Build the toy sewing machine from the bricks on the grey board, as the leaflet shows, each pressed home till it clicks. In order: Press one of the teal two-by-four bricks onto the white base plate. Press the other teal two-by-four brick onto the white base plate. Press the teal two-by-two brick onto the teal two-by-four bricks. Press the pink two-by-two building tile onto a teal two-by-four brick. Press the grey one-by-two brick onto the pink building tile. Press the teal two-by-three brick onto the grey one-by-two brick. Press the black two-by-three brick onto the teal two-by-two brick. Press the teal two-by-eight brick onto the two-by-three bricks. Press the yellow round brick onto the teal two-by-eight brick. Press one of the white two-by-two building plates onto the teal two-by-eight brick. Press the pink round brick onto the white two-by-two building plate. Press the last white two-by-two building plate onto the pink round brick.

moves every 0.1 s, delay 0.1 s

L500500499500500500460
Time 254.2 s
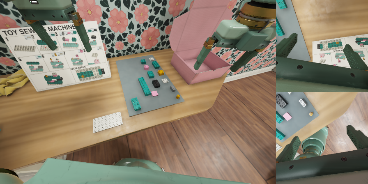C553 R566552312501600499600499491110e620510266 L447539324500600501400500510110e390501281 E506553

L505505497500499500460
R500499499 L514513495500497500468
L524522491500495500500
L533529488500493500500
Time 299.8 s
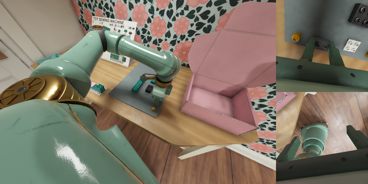C549 R603551244500600499566499425110e611510174 L528601322501600501544499590030e462536352 E549549

L497474501
L487465508
L476464516
L465472523500501500500
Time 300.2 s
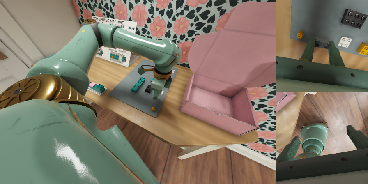C549 R603551244500600499566499425110e611510174 L523588326501600501544499590030e454530351 E549549

L458482527
L454491529500501501500
L453496529
L452499528500501501500
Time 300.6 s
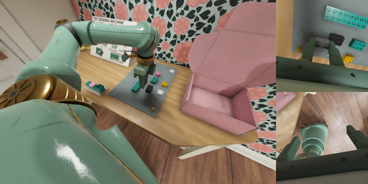C549 R603551244500600499566499425110e611510174 L504583338502600501546499589030e431532347 E549549

L451499526
L449499523501501501500
L448499520
L447500517500501501500
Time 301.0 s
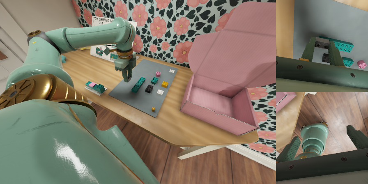C549 R603551244500600499566499425110e611510174 L483582348501600501547499588030e411538336 E549549

L446500515
L445500511500501501500
L444499507
L444500504e473514462
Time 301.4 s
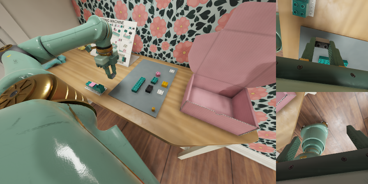C549 R603551244500600499566499425110e611510174 L460582353501600501548499588030e396544320 E549549

L444501503500501502500e477516462
L444504502e480512461
L446508501500501501500e483508462
L454513501e488512468
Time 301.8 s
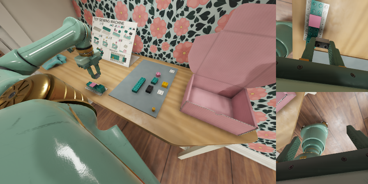C549 R604552245500600499566499425110e611511174 L437585354501600500549499587030e388550304 E549549

L464518501
L480521501
L493519500
L499511500
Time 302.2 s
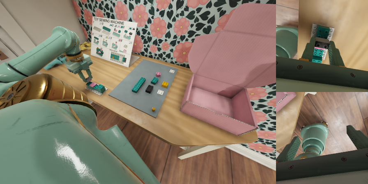C549 R604552245500600499566499425110e611511174 L427592354500600500549500587030e386555297 E549549

hold
hold
hold
L499502500
L498504501
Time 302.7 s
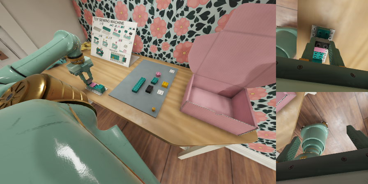C549 R603552245500600499566499425110e611511174 L427594354500600500549500587030e387557297 E549549

L498505501
L500504500
L501503499
L501501499
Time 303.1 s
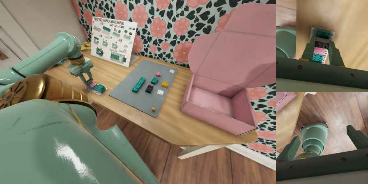C549 R603552245500600499566499425110e611511174 L427596354500600500549500587030e387558296 E549549

L501501499
L500502499
L500504500e502507500
L500507500
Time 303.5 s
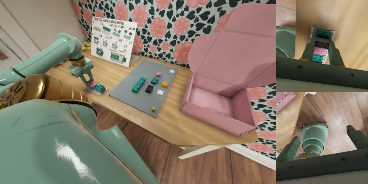C549 R603552245500600499566499425110e611511174 L427597354500600501549500587030e387559296 E549549

hold
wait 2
L500503499
L500501499500500500510
hold
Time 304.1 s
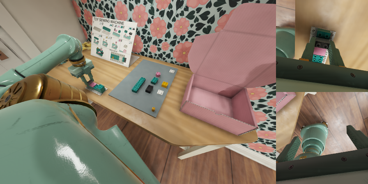C549 R603552245500600499566499425110e611511174 L427598354500600501549499587030e387560296 E549549

L500500500500500500514
hold
L499497500500499500513
L500488499500498500500
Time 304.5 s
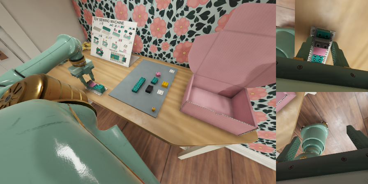C549 R603552245500600499566499425110e611510174 L427598354500600501549499587044e387560296 E549549

L505477500500495500500
L519473501500489500500e500475518
L533476503500484500500e506473527
L542484504500481500500e510477532
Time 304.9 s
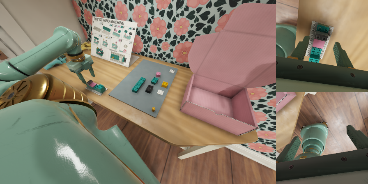C549 R604552245500600499566499425110e611511174 L431590355500600501541499591057e387553300 E549549

L546491504499480500500e515479536
L548496504499480500500e518485537
L548498504500480499500
L547500503500480499500
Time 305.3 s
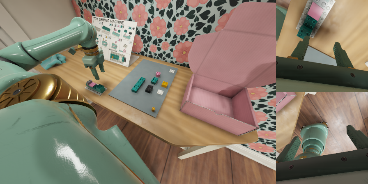C549 R603552245500600499566499425110e611510174 L453585357499600500510500599057e395542318 E549549

L548501504500480500500
L549500505500481500500
L548500505501481499500
L547500504501480499500
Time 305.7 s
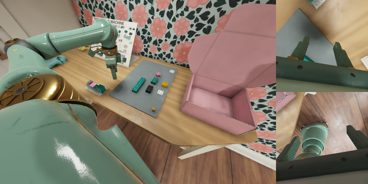C549 R604553245500600499566499425110e611511174 L474586358499600500481500598057e409538334 E549549

L548500504500480499500
L548501505500480500500
L548500505501480500500
L548500505501480499500
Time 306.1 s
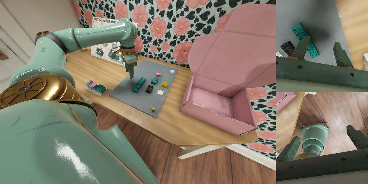C549 R604552245500600499566499425110e611511174 L494586360499600499453500588057e427537345 E549549

L548501505501481499500e544494516
L547503505501481500500e545492513
L547503505501480499500
L541506505501482499500
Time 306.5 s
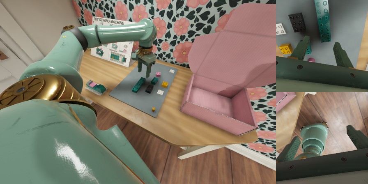C549 R603552245500600499566499425110e611510174 L515587362499600500430500571057e446535351 E549549

L533509504501485499500
L523511503501489499500
L513511503501492499500
L504507502
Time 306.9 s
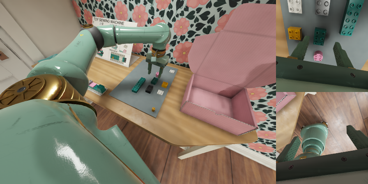C549 R603552245500600499566499425110e611511174 L528591363500600500417500555057e457536352 E549549

L500502501500499500500
L499500501
hold
L500501500501500499488
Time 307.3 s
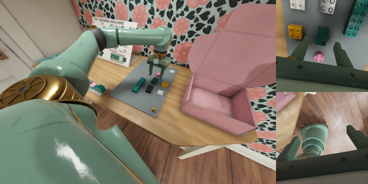C549 R604552245500600499566499425110e611511174 L529593364500600500415500553057e457536352 E549549

L500508500
L499517499
L499522499501500500500
L500520500
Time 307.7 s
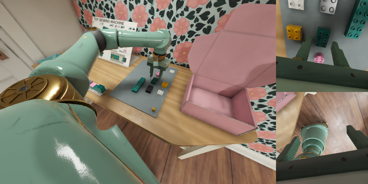C549 R604552245500600499566499425110e611511174 L529596364500600500415500553045e457538352 E549549

L500513499
L500505499
L499501500
hold
